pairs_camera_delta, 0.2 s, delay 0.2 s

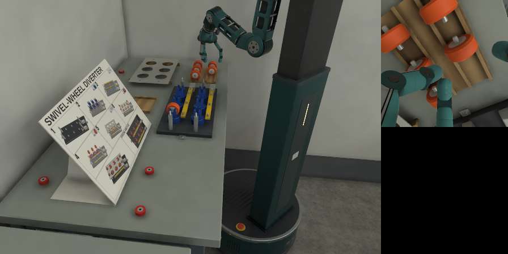R 84 -353 1529, 0 84 54, 38 50 -78, 44, tips 0 -12 152, 59 34 153, -10 6 152. Base. Camera 632, 1 -84 -55

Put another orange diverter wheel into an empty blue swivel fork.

position x=+0 y=+5 z=+4 rotation rx=+0.5 ry=+0.0 rz=+0.2 thumb thumb_x=+0 thumb_y=+0 thumb_z=+0 index index_x=-1 index_y=+0 index_z=+0 middle middle_x=+0 middle_y=+0 middle_z=+1 | base forward=+0 left=+0 turn_left=+0.0
